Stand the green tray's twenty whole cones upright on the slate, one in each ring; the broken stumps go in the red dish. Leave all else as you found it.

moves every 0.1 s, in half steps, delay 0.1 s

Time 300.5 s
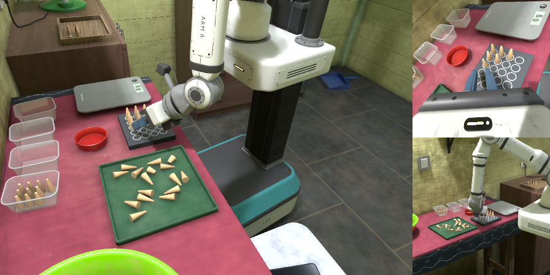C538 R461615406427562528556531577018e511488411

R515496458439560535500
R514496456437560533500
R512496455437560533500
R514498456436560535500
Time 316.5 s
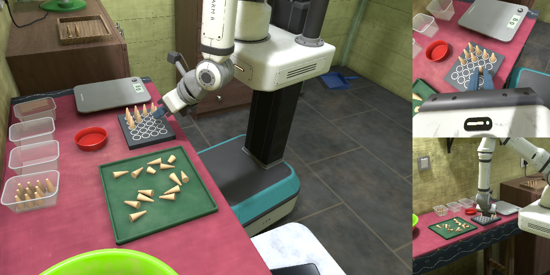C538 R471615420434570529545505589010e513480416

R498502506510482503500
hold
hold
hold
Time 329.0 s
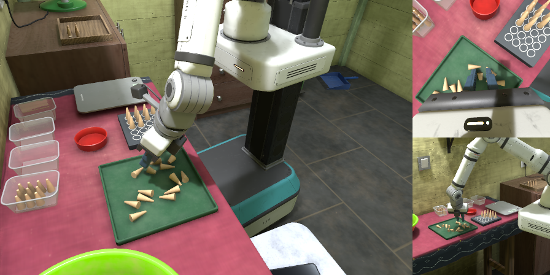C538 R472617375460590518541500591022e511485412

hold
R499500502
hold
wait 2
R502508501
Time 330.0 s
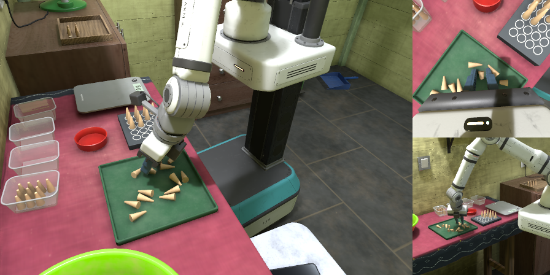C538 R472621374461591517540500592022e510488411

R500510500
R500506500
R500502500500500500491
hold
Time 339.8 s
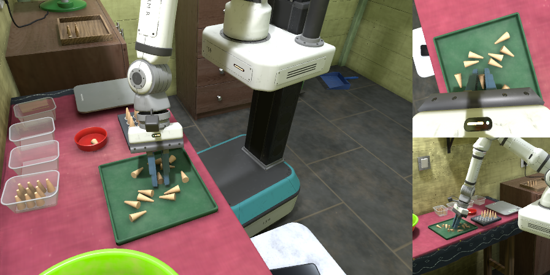C538 R480623364510591459403500476015e494484421

hold
R502496501
R500484500
R499476502500504497500
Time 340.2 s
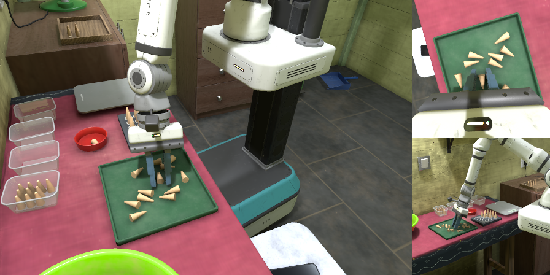C538 R481622364510591459403500476022e494484421

R499478502499512489500
R500484506501524472497
R498484512503540450500
R494482519512554434500
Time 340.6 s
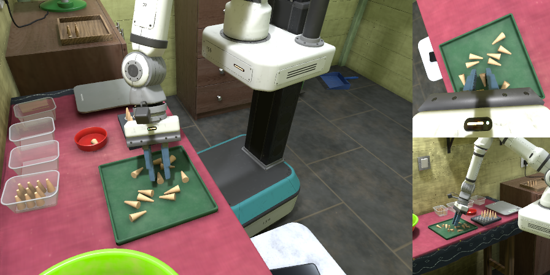C538 R480618364517589458402512488021e493482423

R492484525521558426500
R492488528529556425500
R493492530541552427500
R493492530551548431500
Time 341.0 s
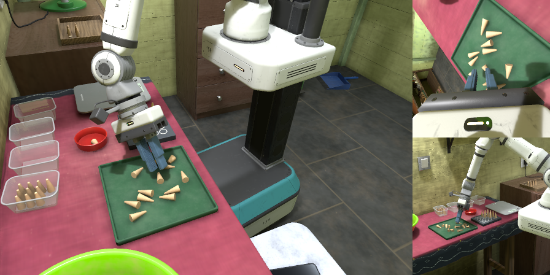C538 R479615369543581460422556529019e483485427

R493494530562542437500
R491498532571536445500
R491500532577530455500
R493502530582524465500
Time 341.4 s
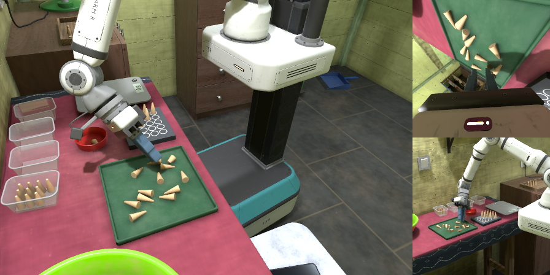C538 R477615376567572479462557572019e475494427

R495504527588520477500
R495508522585514486500
R497510513565510495500
R499508507540506500500
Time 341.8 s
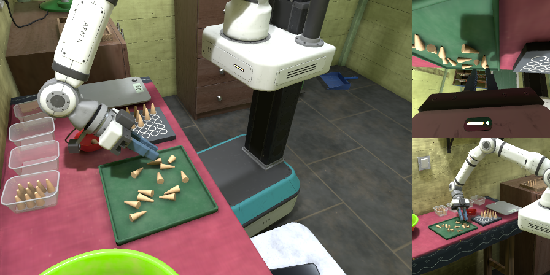C538 R476616381576565510478511597019e472506422

R500502503517502501500
R502500501
R500500500
hold
hold
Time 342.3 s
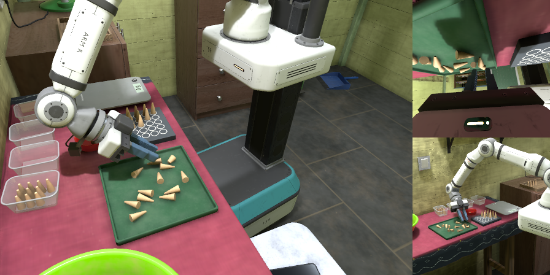C538 R476616382575564516480500598019e473511420

R502506501
R504514501
R504520501
R503520500
R500518500
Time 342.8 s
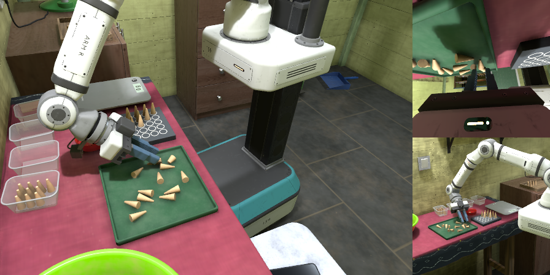C538 R476619382575564516479500598019e472512420

R500512500
R500506500
R500502500498502499491
hold
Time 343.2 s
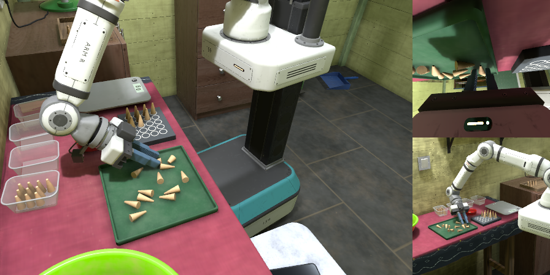C538 R476622382575564516480500598019e472514419

R502500501500500500500
R502500501500500500497
R502500501500500500500
hold
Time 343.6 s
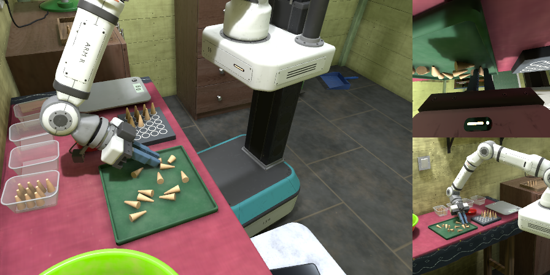C538 R476622382576563515480500598010e472514419

R500500500
R500492500
R500480500
R500474500497508503500
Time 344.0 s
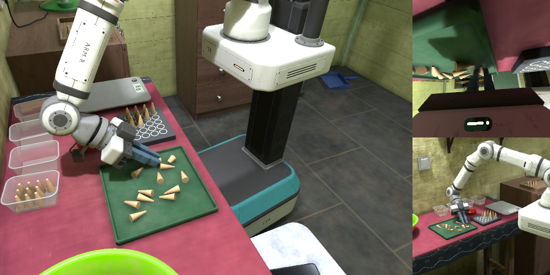C538 R476621382576563515480500598010e472514419

R500480503492518506500
R497484510484540513500
R492484519480560520500
R487482528483572533500
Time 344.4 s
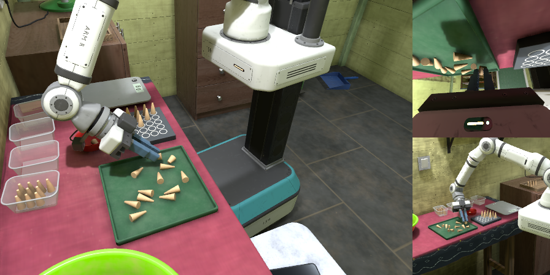C538 R476618382574567502493505600010e472505424

R487486534491574545500
R487490534501566554500
R486492538510556559500
R485496537518538562500
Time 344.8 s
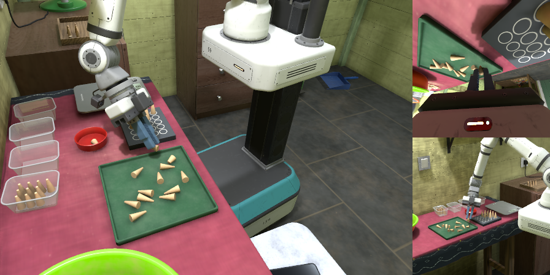C538 R473615388544583465537518591010e477482436

R485498537524520568500
R485498537531498571500
R485498537537482574500
R483500533541478575500
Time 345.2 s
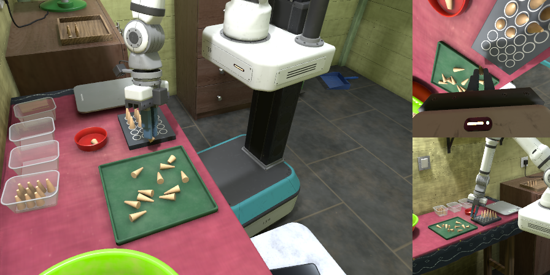C538 R470614396497597474542524587010e492470437

R483504530546486576500
R482506527548502573500
R482506524549516568500
R487508518540520555500
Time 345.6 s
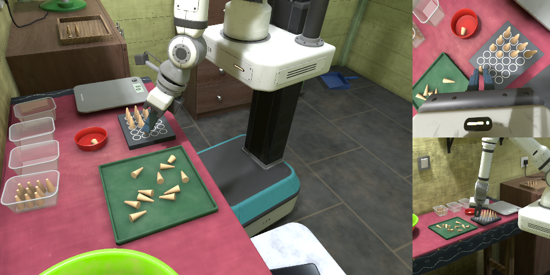C538 R467614402451587501525513596010e506473425

R492508509530516539500
R496506502516510521500
hold
hold
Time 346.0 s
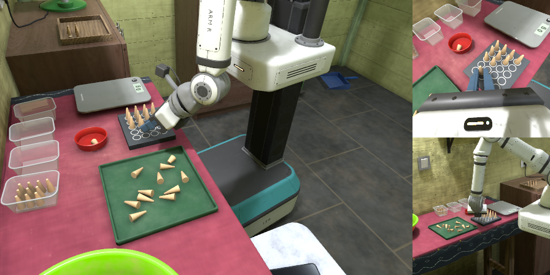C538 R465615405430567525534500594010e512485412

hold
R485506505
R472512511502500501500
R467516514
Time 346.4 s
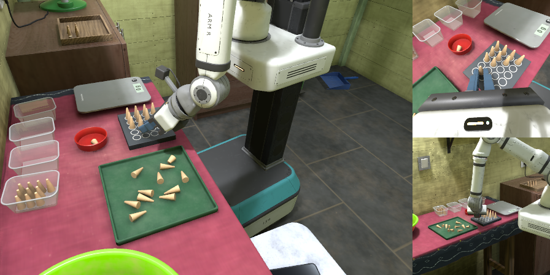C538 R463616406430566526534500594010e512486412

R472514511501500498500
R481510507
R489510504
hold
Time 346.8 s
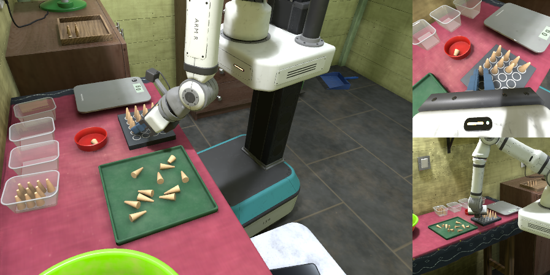C538 R458619408430566526534499594010e507489412

R500504500500500500509
hold
hold
hold
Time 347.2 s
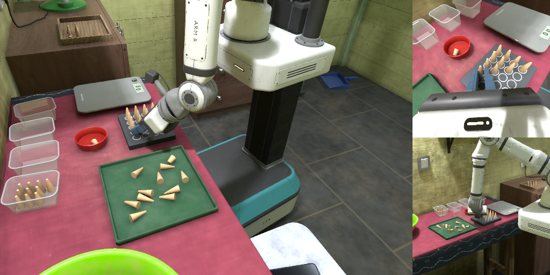C538 R458619408430566526534499594018e506489411

R501498498
R508490497
R516482493
R519482490496500499500
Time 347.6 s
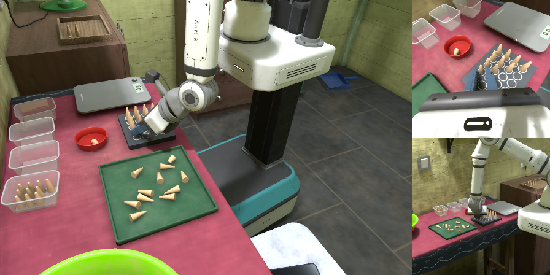C538 R459618407430566526534499594019e507489411

R520486486490502494500
R530488471474510481500
R542488457459518468500
R549490445448524456500
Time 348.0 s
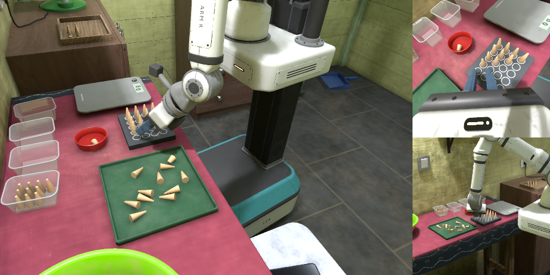C538 R464616403437575521539507592019e509484414

R552494442442528451500
R552496439439528445500
R552496439440526444500
R552498439441520442500
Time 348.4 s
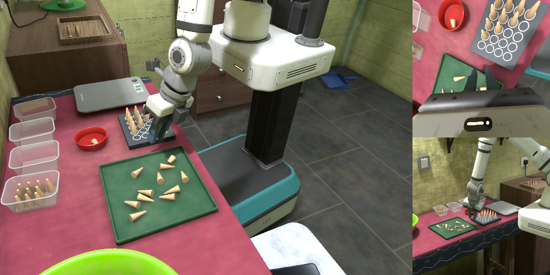C538 R475614391468595496560524577019e508473424

R552500436441516439500
R553502438443518438500
R552504439444524436500
R549506442447530436500
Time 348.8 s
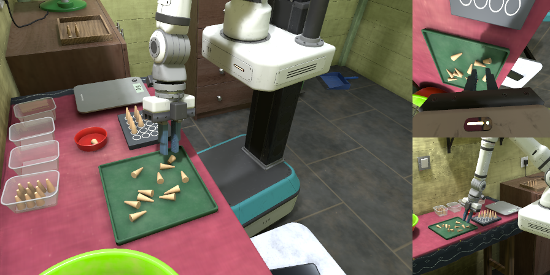C538 R485614379504592460579522558019e500472429

R541508448452534439500
R528510464465528452500
R515512479476520469500
R508508491487510484500
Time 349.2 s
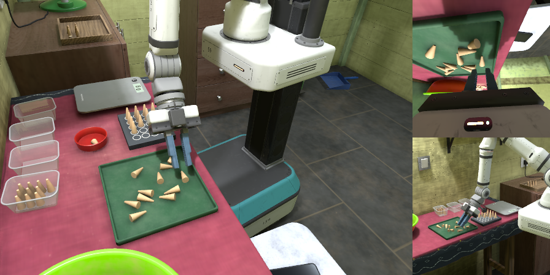C538 R492616370524571434593503536019e490482425

hold
hold
hold
R499510502
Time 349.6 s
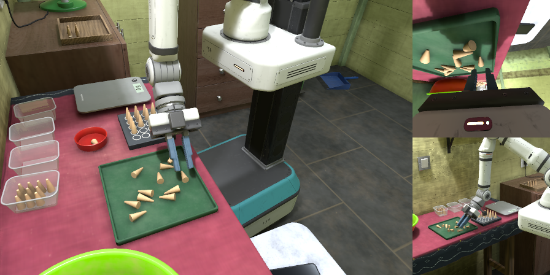C538 R493616369525567430594500534019e488485424

R502520501498500499500
R502524501
R502522501
R500514500
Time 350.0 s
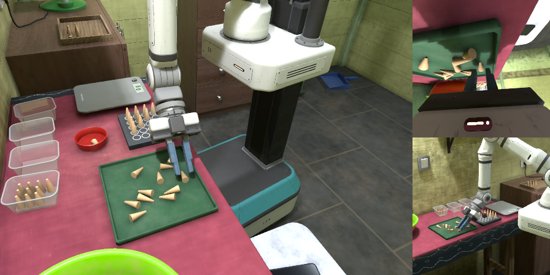C538 R493620369525567430594500534019e487488422

R500510500
R500506500
R500502500500500500490
R500500500
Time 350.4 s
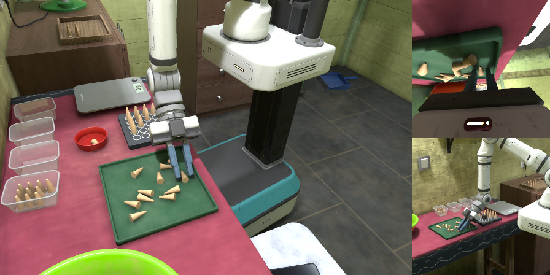C538 R493622369525567430594500534017e486491421

hold
hold
R500498500
R500488500500500500497
R500476503502500501500
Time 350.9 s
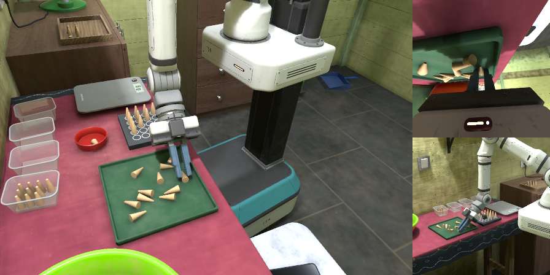C538 R493622369525567430594500534011e486490421

R498474509506496508500
R496478520517488517500
R489484543531480532500
R483484567545474543500
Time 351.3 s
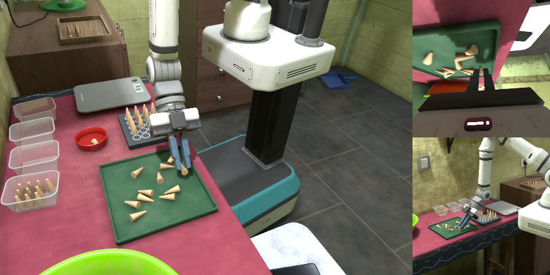C538 R492617372523574436592504539011e489484424

R480486583554474551500
R476488587558476555500
R476492590560484556500
R474494589560488556500
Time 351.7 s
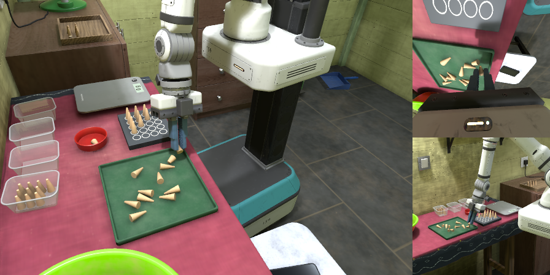C538 R488615388501595470580517558011e499471430

R476498590557488554500
R475498591558484552500
R473500590558476552500
R474500589558468552500
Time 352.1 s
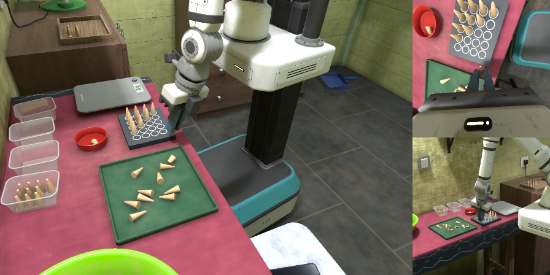C538 R483614405466594506566519572011e510469428

R474504583559462551500
R476506574556462548500
R480508551545468536500
R486508532530478526500
